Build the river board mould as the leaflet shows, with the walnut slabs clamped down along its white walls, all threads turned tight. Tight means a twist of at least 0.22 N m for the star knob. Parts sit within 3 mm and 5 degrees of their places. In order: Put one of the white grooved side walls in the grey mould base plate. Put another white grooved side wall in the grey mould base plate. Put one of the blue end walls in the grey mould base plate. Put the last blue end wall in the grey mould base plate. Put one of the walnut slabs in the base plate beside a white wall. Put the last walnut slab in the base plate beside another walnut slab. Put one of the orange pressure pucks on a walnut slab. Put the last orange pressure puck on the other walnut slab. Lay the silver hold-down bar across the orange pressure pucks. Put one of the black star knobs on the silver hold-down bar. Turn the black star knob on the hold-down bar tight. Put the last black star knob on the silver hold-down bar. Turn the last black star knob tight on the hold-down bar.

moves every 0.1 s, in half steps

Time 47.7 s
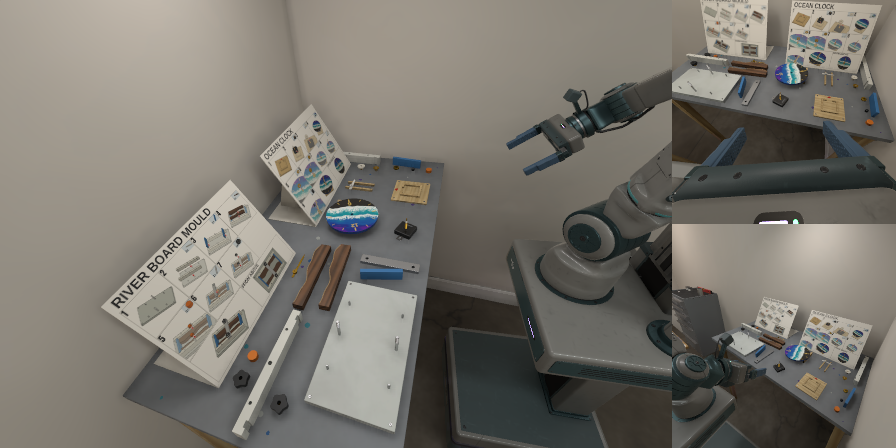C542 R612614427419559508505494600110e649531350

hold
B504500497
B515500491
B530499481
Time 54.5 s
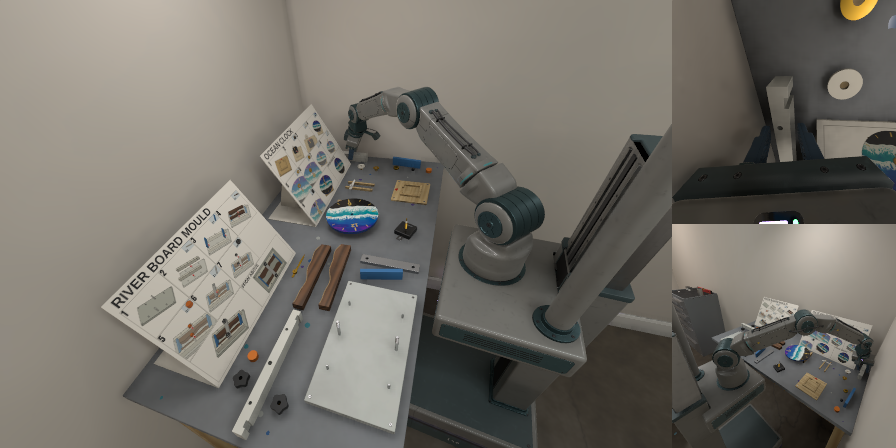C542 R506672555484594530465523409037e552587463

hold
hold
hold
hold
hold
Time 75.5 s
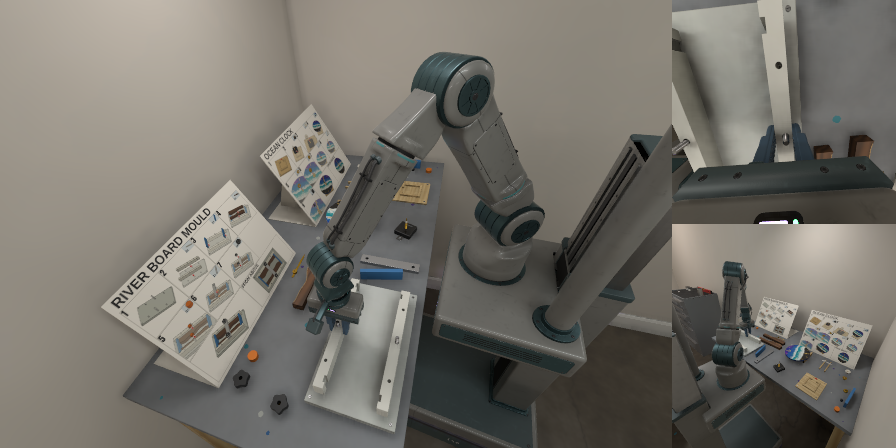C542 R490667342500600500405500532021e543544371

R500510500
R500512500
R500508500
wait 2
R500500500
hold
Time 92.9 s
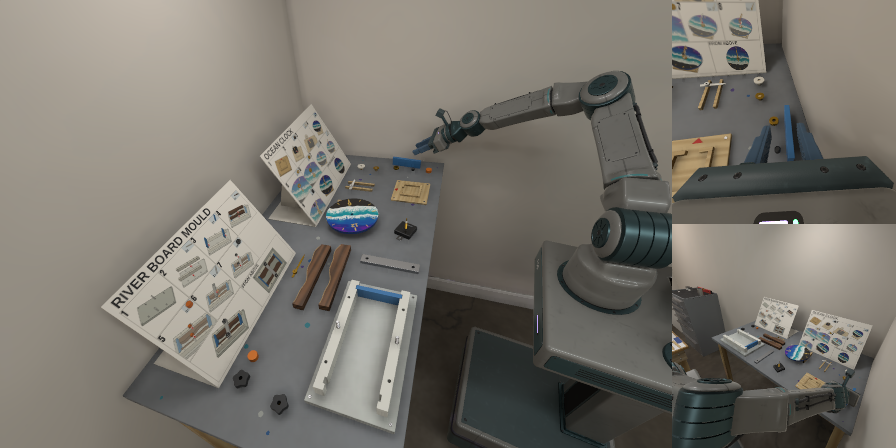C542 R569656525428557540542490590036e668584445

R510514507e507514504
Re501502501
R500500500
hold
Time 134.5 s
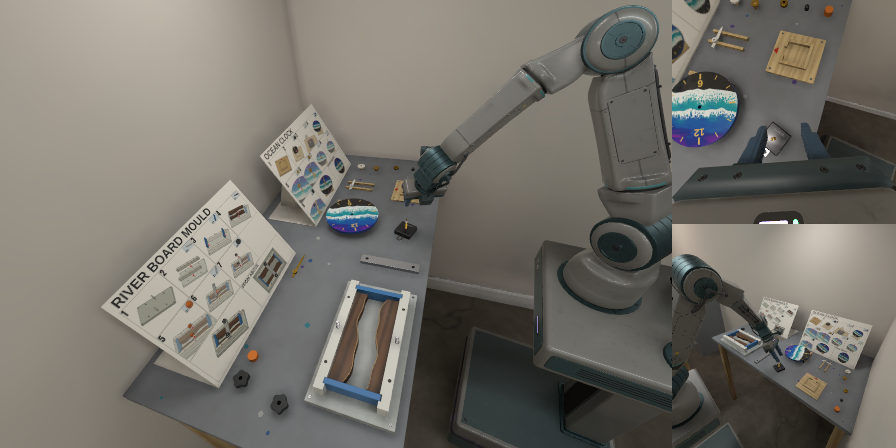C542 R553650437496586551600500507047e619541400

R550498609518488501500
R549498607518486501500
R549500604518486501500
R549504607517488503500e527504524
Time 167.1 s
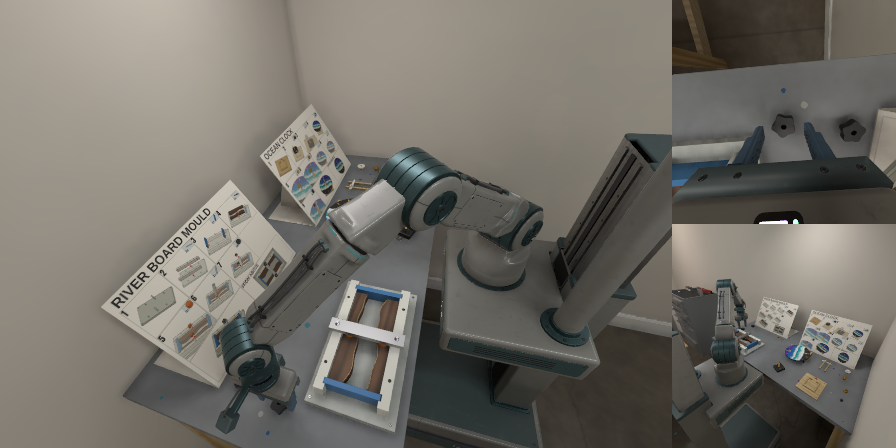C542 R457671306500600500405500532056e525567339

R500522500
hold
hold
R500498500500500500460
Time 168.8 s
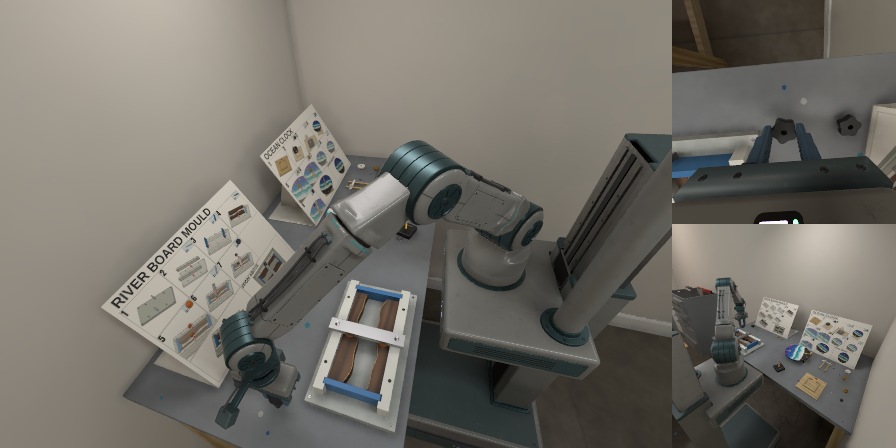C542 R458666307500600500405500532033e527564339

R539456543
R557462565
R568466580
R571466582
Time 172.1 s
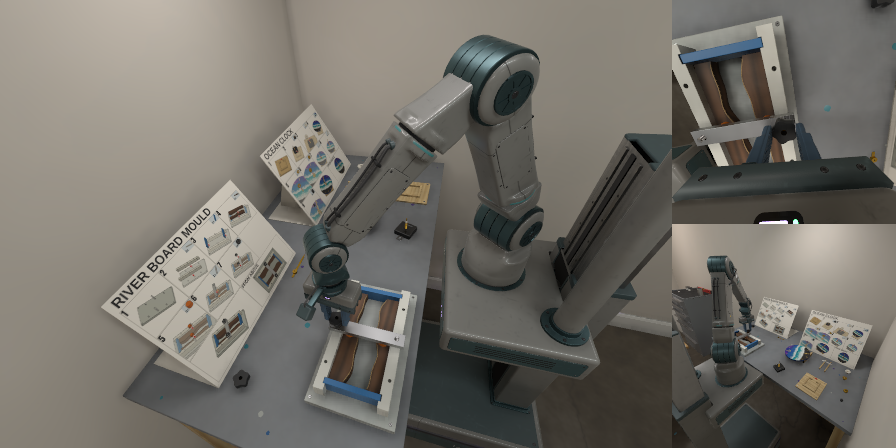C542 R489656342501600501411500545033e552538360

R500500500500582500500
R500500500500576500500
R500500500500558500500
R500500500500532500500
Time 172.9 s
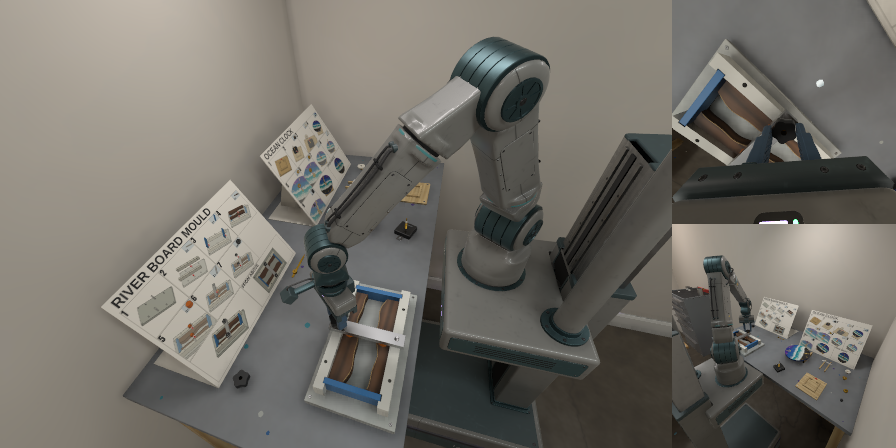C542 R489656342501600501448500586033e553538356

R500500500500500500512
hold
hold
hold
R500500500500496500500
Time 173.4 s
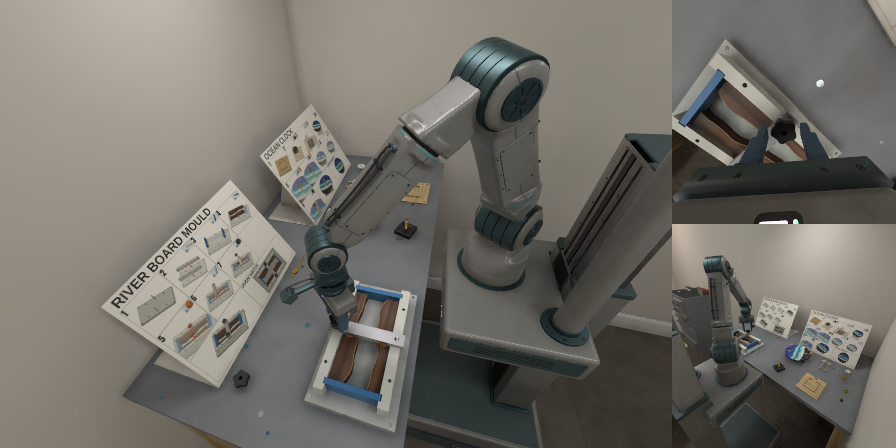C542 R489656342501600501448500586045e553538356

R500500500500478500500
R498500501500454500500
R500500503500426500500
R500498500500404500500
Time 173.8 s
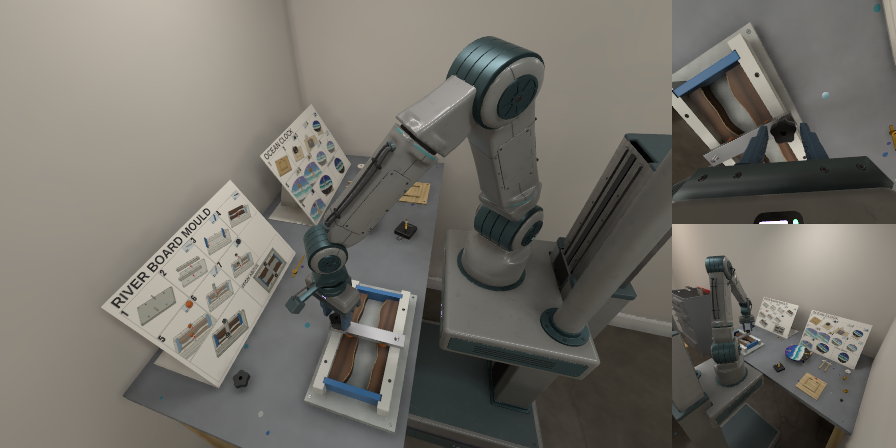C542 R489656342501600501420500559045e552538358

R500498500500394500500
R500500500500390500500
R500500500500390500500
R500500500500390500500
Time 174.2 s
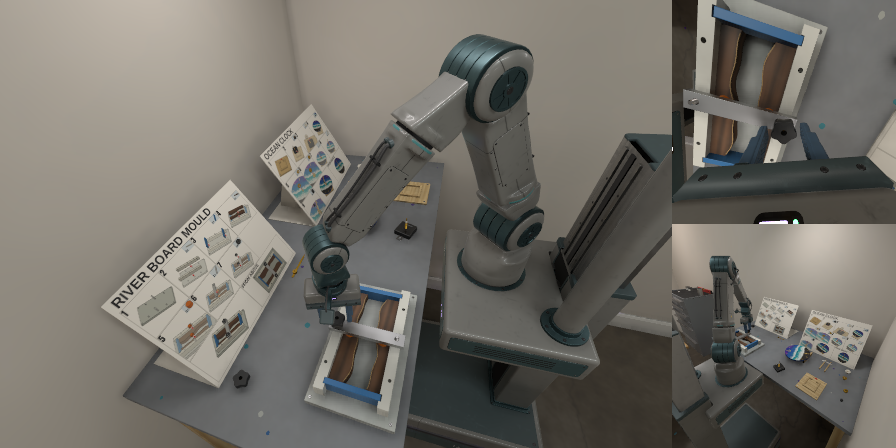C542 R489656342500600501401500486045e551538362

R501500502500390500500
R501500502500390500500
R500500500500392500500
R500500500502392499500
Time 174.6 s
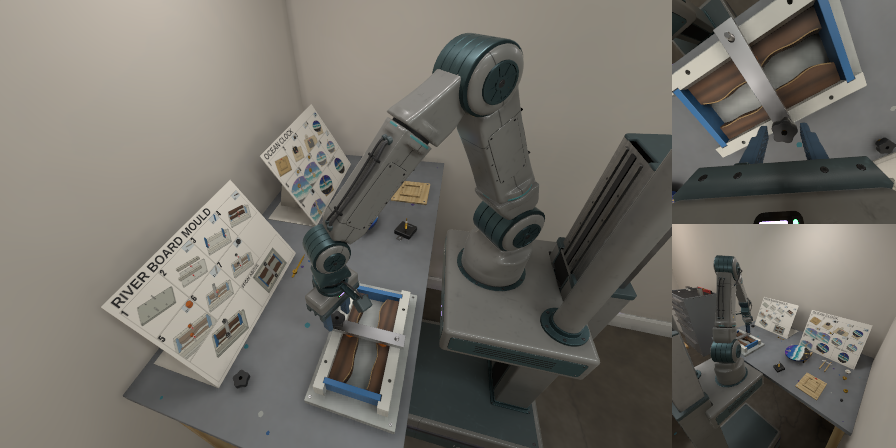C542 R489656342500600501439500421045e549538367

R498500501502390499500
R498500501499390498500
R501500502499390498500
R501500502500390500500
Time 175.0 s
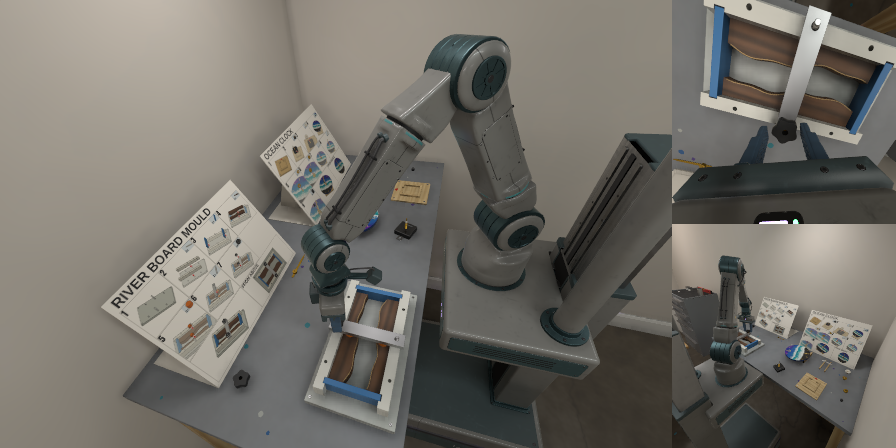C542 R489656342500600500513500401045e547538371

R500500500500392500500
R500500500502392499500
R500500500502390499500
R500500500500390500500
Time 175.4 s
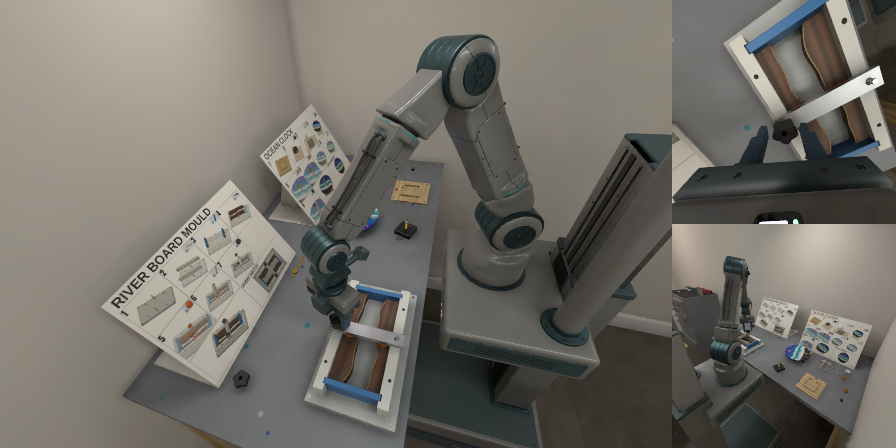C542 R489656342500600501579500439045e545539375

R500500503500390500500
R500500503500390500500
R500500500502392499500e485508533
R500500500502392499500
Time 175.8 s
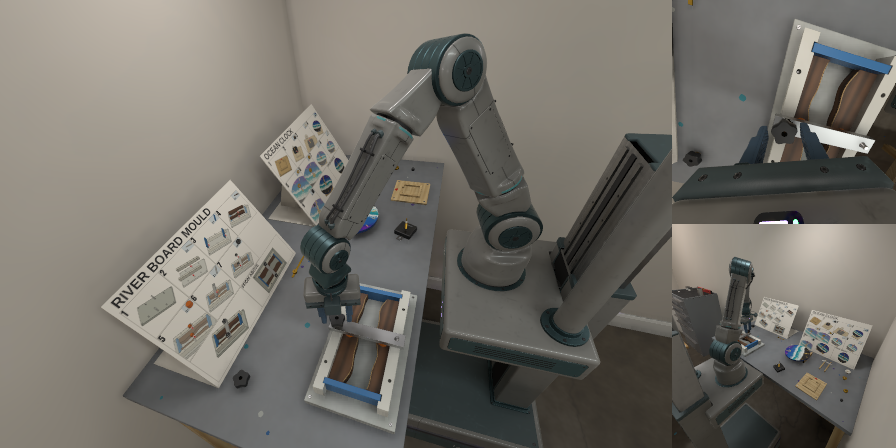C542 R489656342500600501599500512045e543540381

R500500500500390500500
R500500500499390498500
R501500502499390498500
R498500501500394500500
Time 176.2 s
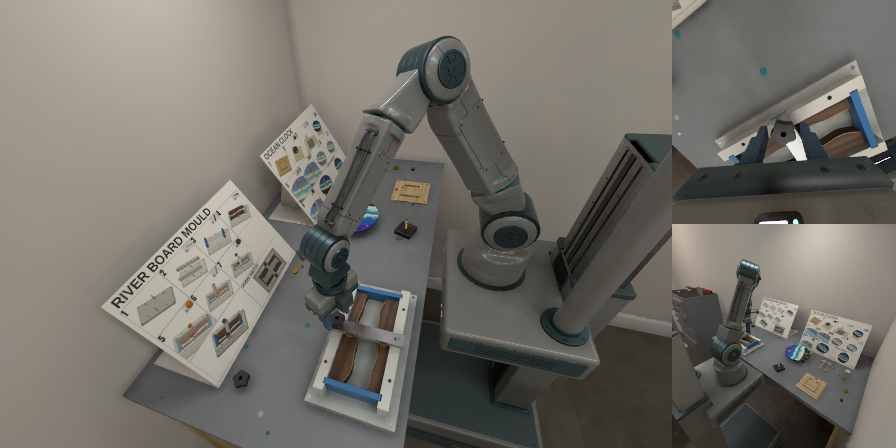C542 R489656342501600500562499578045e540542388

R501500502500412500500
R500500500500436500500
R500500500500466500500
R500500500
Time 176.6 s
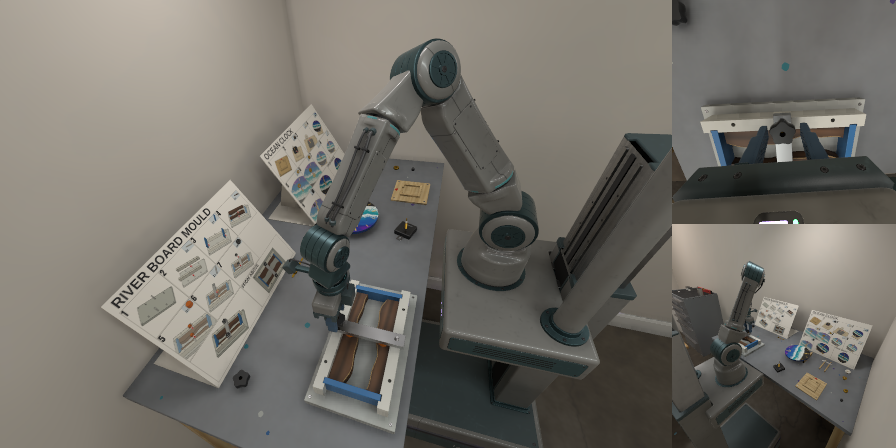C542 R489656342500600500527500596045e538544392

hold
R500500500500500500480
hold
hold
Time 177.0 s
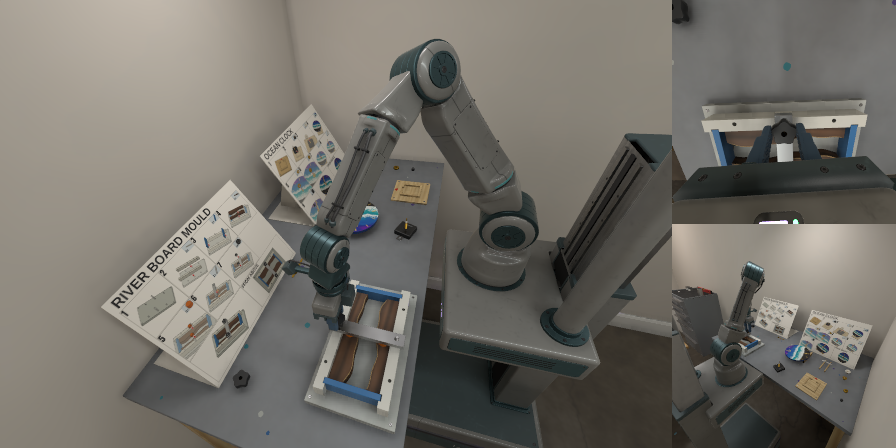C542 R489656341500600500527500596033e537544392

hold
R502500503502504499500
R502500503502522499500
R502500503500546500500
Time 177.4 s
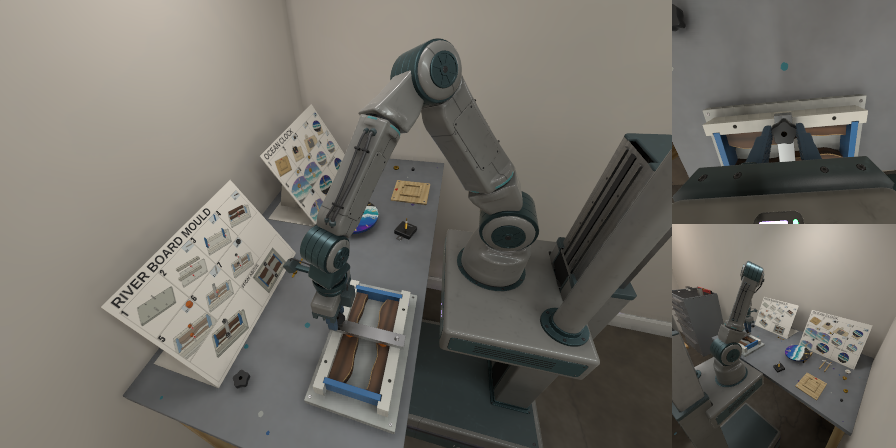C542 R489656342500600500536500593033e538544392

R502500503500576500500
R502500503500598500500
R501500502500608500500
R501500502500612500500
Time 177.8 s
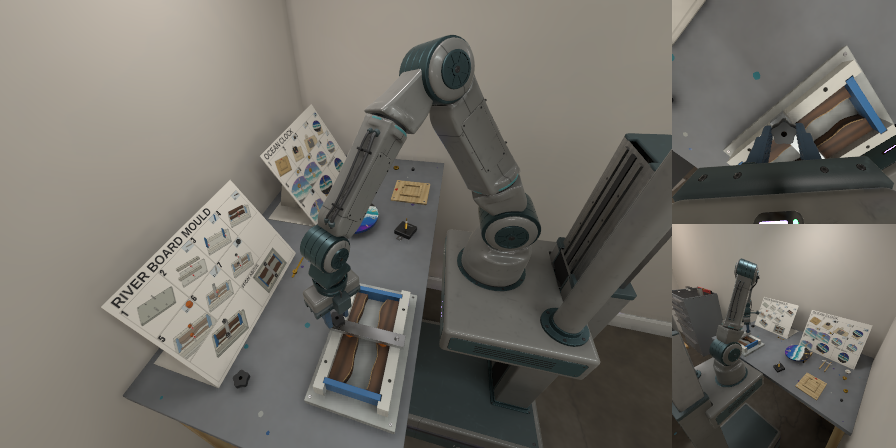C542 R489656342500600500587500550033e541542386

R501500502500612500500
R500500500500610500500
R500500500501610502500
R500498500501610502500
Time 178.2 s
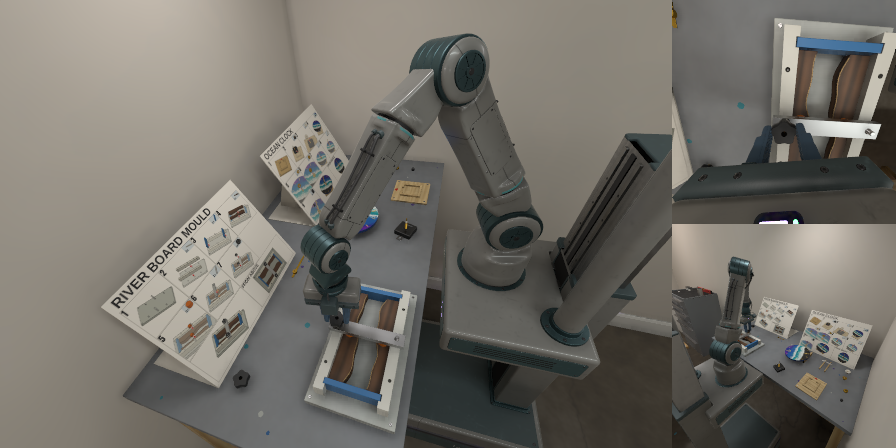C542 R489656342501600501596500474033e543540380

R498498501500610500500
R498498501501608502500
R498498501501608502500
R497498500501610502500
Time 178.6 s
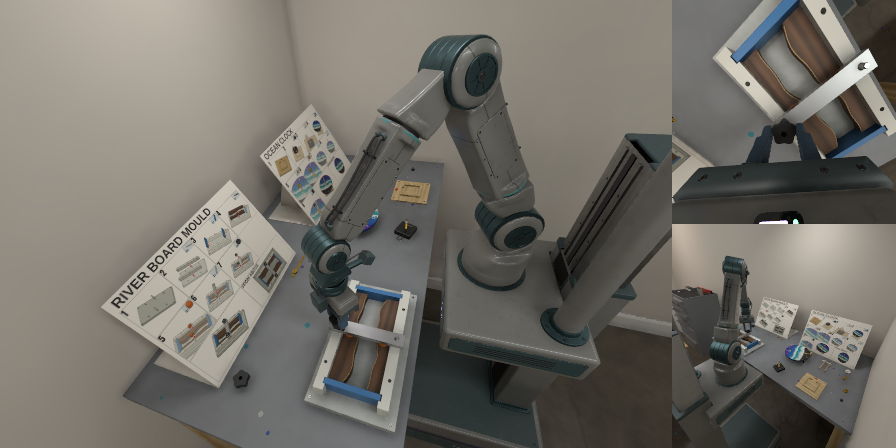C542 R490656342501600500551500414033e546539375

R497498500501610502500
R497498502500610503500
R497498502501610502500
R497498502501610502500
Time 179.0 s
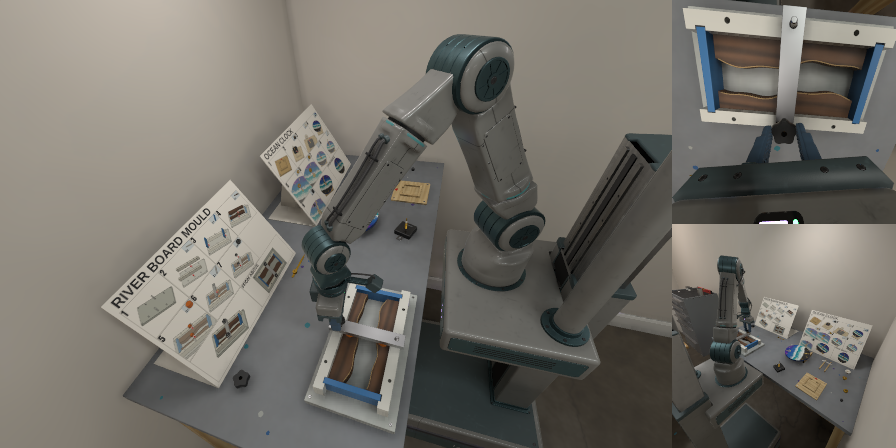C542 R490657342501600501475501403033e548538370

R497498502501610502500
R497498502501610502500
R497498502501610502500
R498498504501610502500
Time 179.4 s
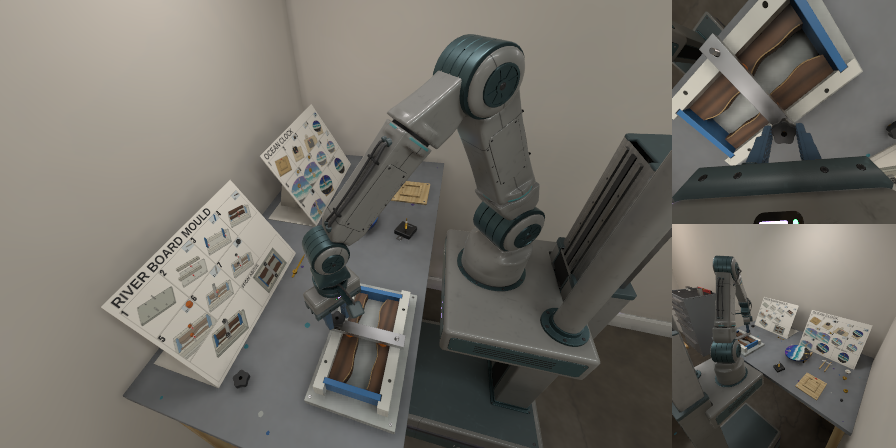C542 R489657341501600501414501449033e549538365

R498498504501610502500
R498498504501610502500
R498498504501610502500
R501498504501610502500
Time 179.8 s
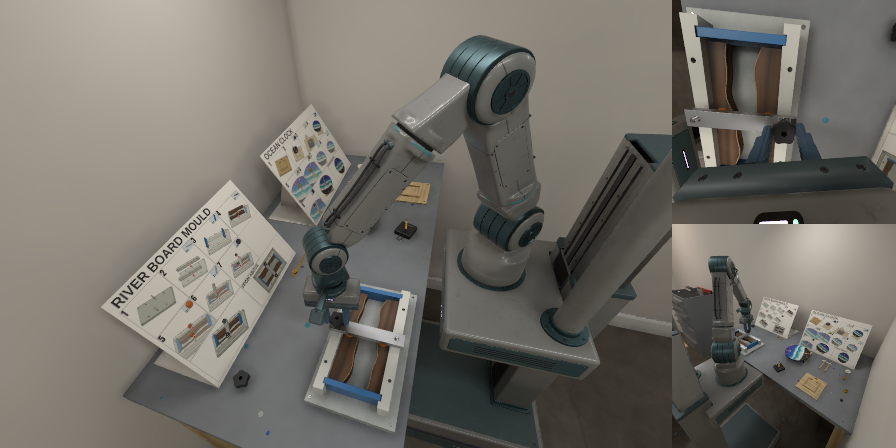C542 R489657341501600500403501524033e551538361

R501498504501610502500
R501498504500606500500
R502498503500588500500
R502498503502564499500
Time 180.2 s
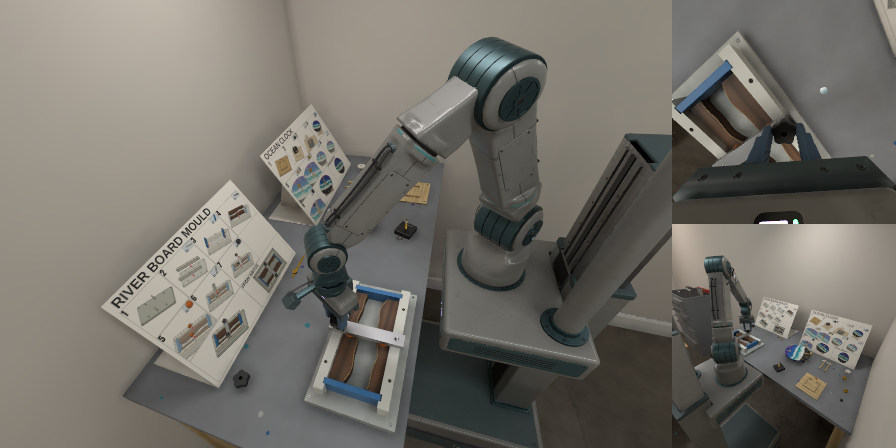C542 R489657342500600500440500580033e552538357

R502498503502534499500
hold
R502498503500502500500
hold
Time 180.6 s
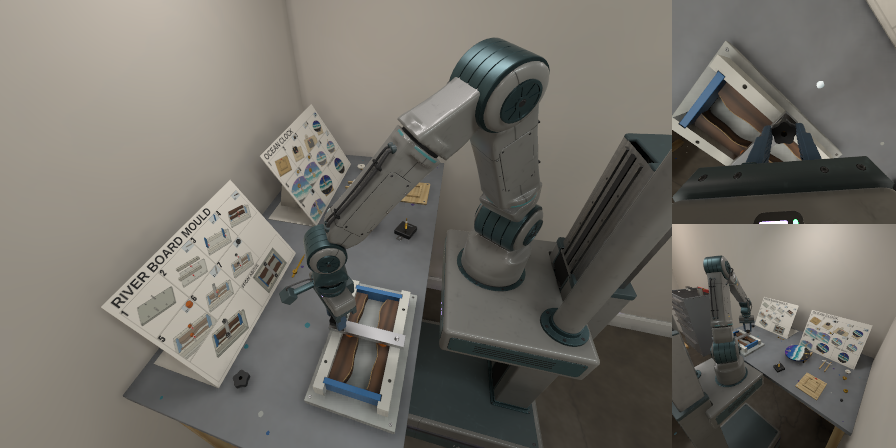C542 R489657342500600500449500586033e553538356

hold
R502498503502498499512
R502500503502494499500
R503500500500476500500
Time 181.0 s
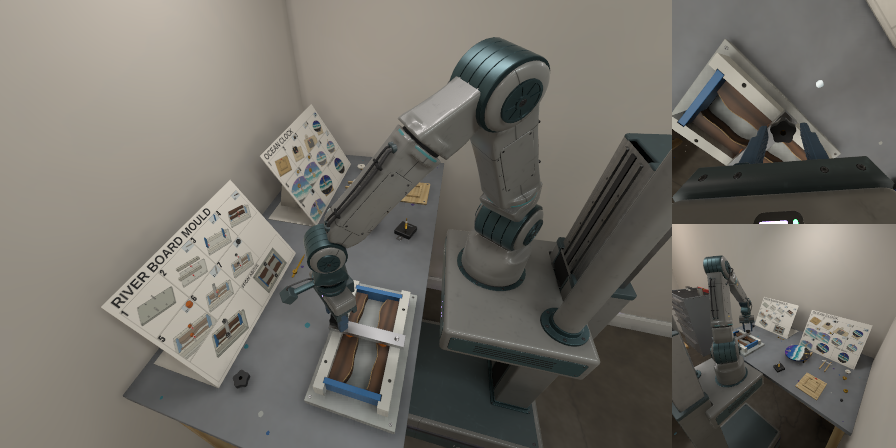C542 R489656342501600501447500585045e553538356

R502500499500454500500
R500500500500426500500
R500500503500404500500
R498500501500392500500
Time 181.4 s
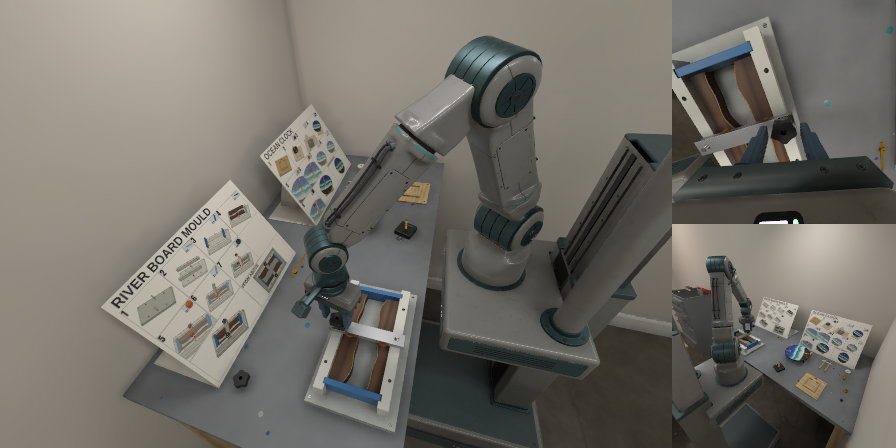C542 R489657342501600500410500543045e552538359

R500500500500390500500
R500500500500390500500
R501500502500390500500
R501498502500390500500
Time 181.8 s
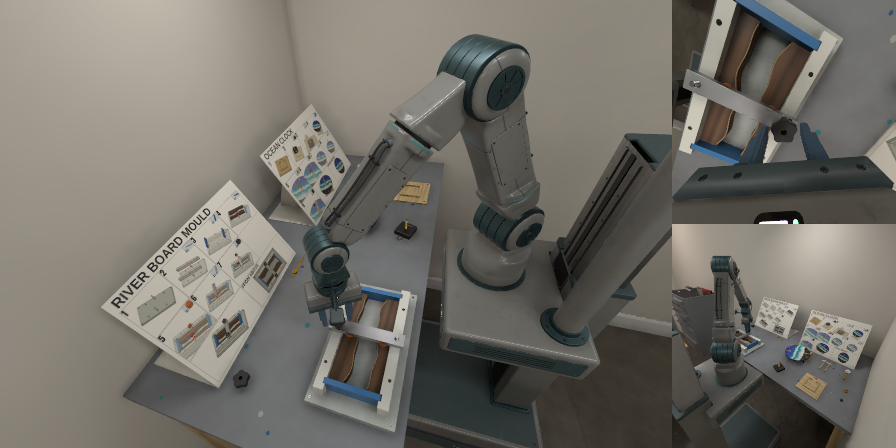C542 R489657342500600501406500467045e550538363

R500498500500392500500
R500500500500392500500
R500502500502390499500
R501500502502390499500
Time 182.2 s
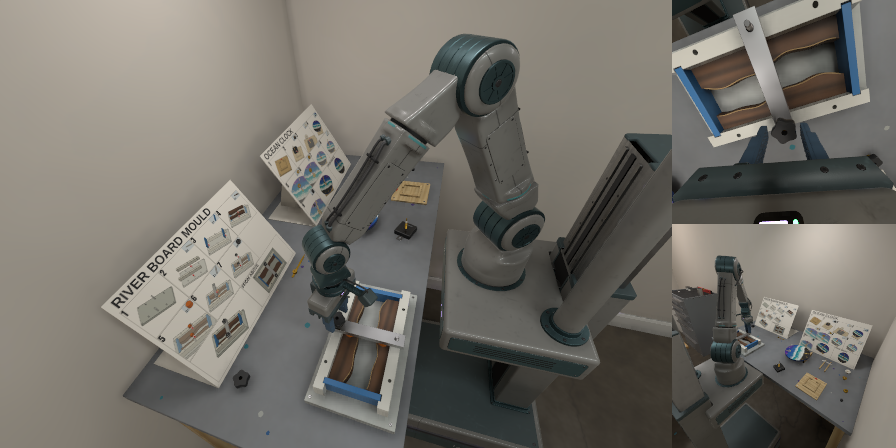C542 R489657342500600501456501410045e549538367

R500500500500390500500
R500500500500390500500
R498500501500390500500
R500500500502392499500
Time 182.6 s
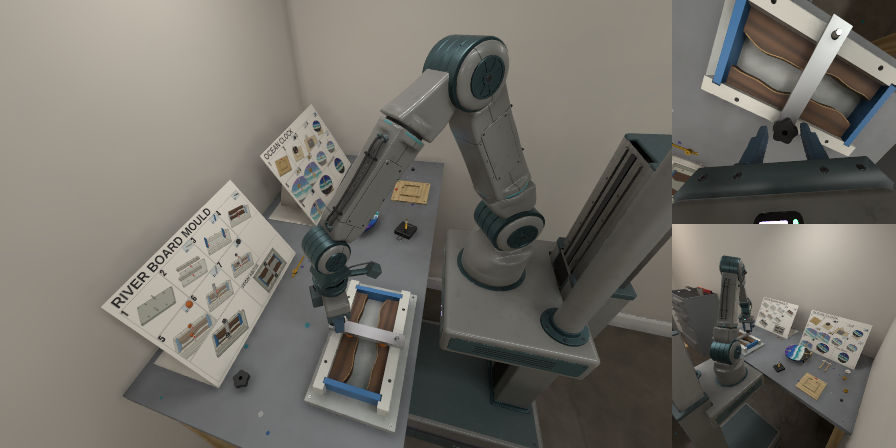C542 R489657342500600501532500405045e547538372

R501500502502392499500
R501500502502390499500
R501500502499390498500e486506532
R500500500499390498500
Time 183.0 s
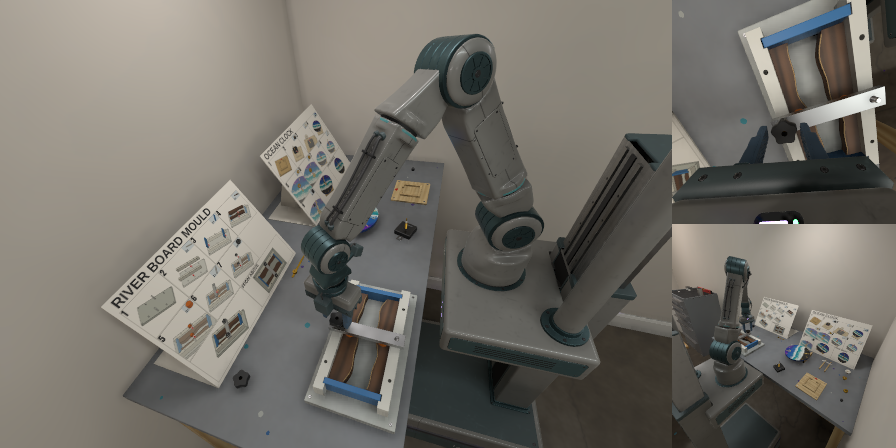C542 R489657342501600500589500455045e545539377

R498500501500392500500
R500500500500392500500
R500500500502390499500
R500500503502390499500
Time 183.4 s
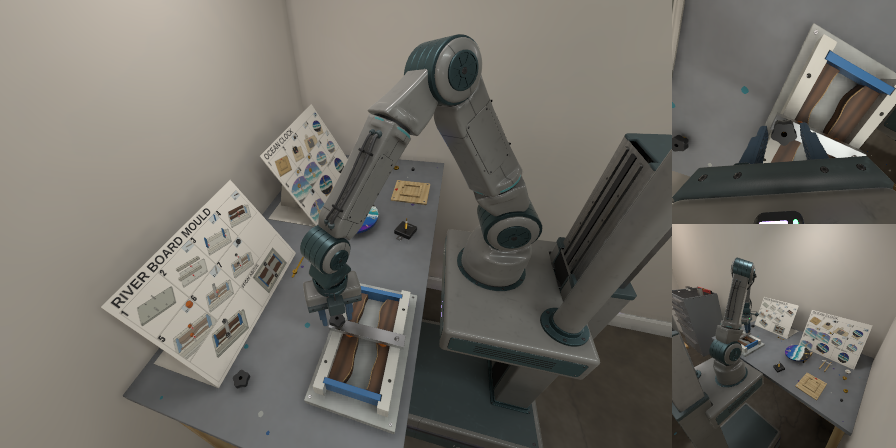C542 R489657342500600501595499531045e542540383

R500500500500390500500
R500500500500392500500
R500500500500394500500
R500500500500412500500
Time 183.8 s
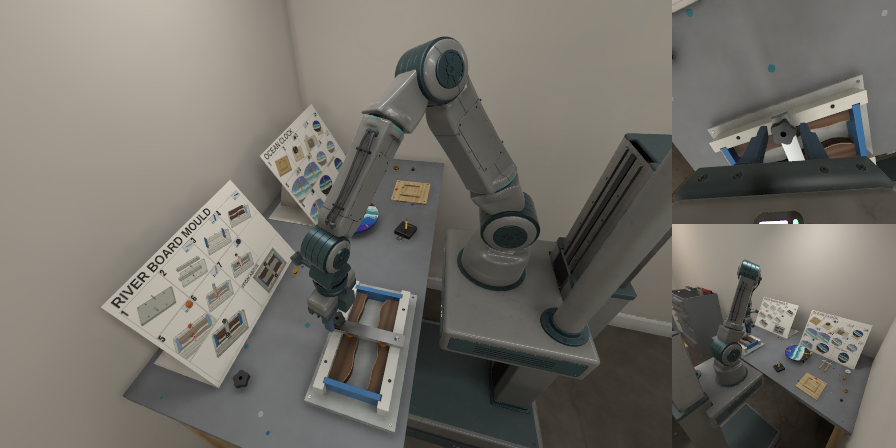C542 R489657342500600501548499588045e539543389

R501500502499436498500
R500500500500466500500
R500500500500488500500
hold
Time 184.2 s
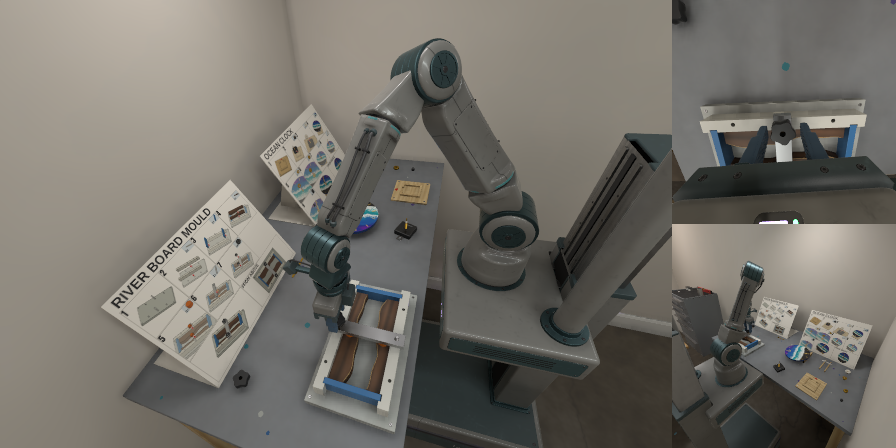C542 R489657342500600500527500596045e538544392

R500500500500500500479
hold
hold
hold
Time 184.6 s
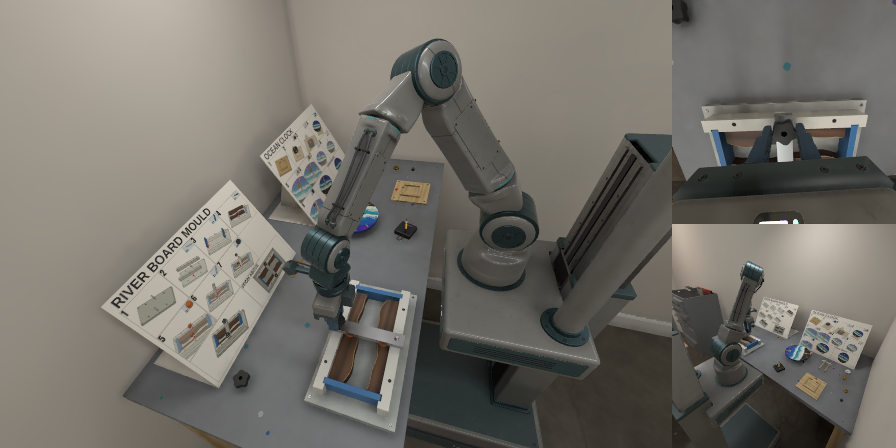C542 R489657341500600500527500596033e538544392

R502500503502504499500
R502500503502522499500
R502500503500546500500
R502500503500576500500
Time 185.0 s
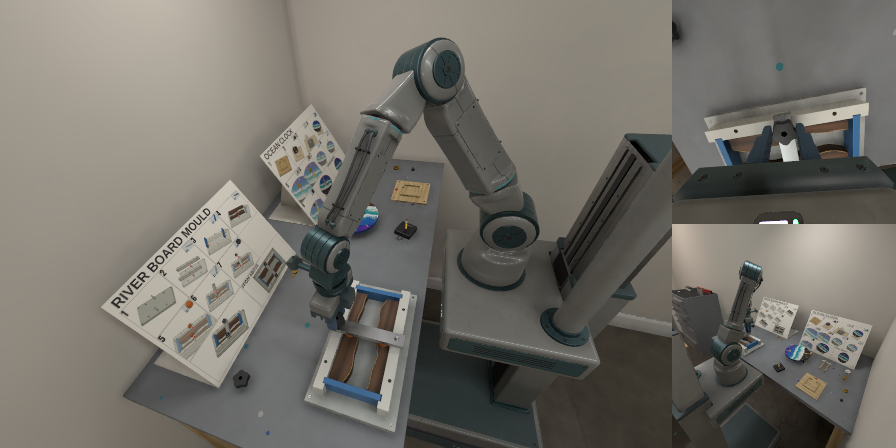C542 R489657342500600500547500588033e538543390

R502500503500598500500
R501500502500608500500
R501500502500610500500
R501500502500612500500
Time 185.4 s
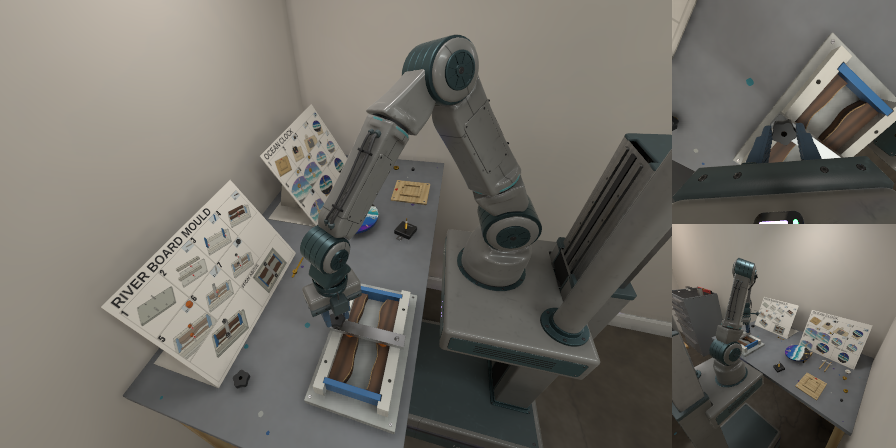C542 R489657342501600500595499532033e541541384

R501500502500612500500
R500498500501610502500
R498498501501608502500
R498498501501610502500
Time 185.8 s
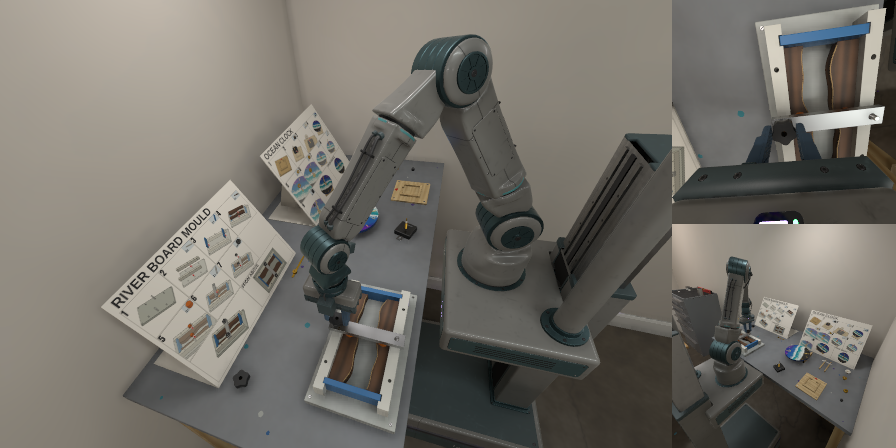C542 R489657342501600501590499456033e544539378

R498498501500610503500
R498498501500610503500
R498498501501610502500
R498498501501610502500
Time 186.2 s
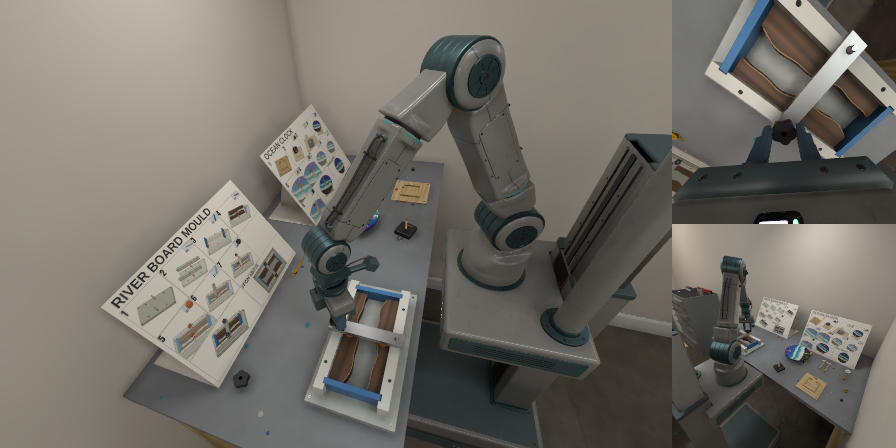C542 R490657342501600500532500405033e546538373

R497498502501610502500
R497498502501610502500
R497498502501610502500
R497498502501608502500
